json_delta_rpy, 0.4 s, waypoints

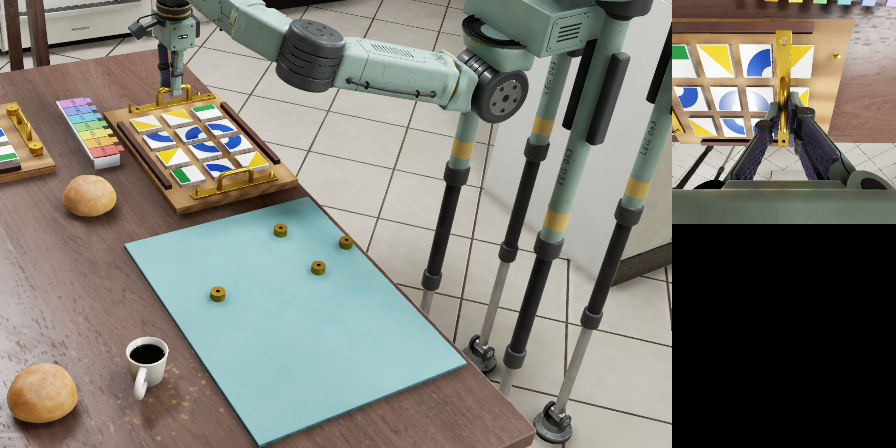R 630 -426 111, 0 1 -100, -5 -100 -1, 9. Base. Camera 1369 1023 986, -51 -63 -59, -82 57 11

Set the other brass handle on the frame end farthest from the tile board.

{"arm": {"position": {"x": -19.4, "y": -72.7, "z": -13.8}, "rotation": {"roll": -0.3, "pitch": -0.2, "yaw": 0.0}, "grip": 0.00}, "base": {"forward": -0.2, "left": 0.1, "turn_left": 0.0}}
